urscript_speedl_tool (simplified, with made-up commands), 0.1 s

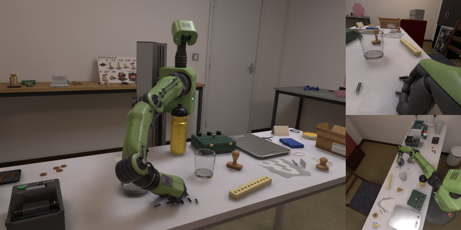R 15 460 759, 6 86 51, 100 -9 3, 0, tips 18 37 105, 19 54 108, 6 44 65, -10 42 57. Base. Camera 1196, 1 24 97, 100 -4 0

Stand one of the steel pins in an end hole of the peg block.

speedl(in_tool([0.030, 0.013, -0.040, 0.02, 0.11, -0.07]), a=5)
rq_move(255)
set_thumb([0.000, 0.000, 0.000])
set_index([0.000, 0.000, 0.000])
set_middle([0.000, 0.000, 0.000])
set_ring([0.000, 0.000, 0.000])
set_base([0.000, 0.000, 0.00])
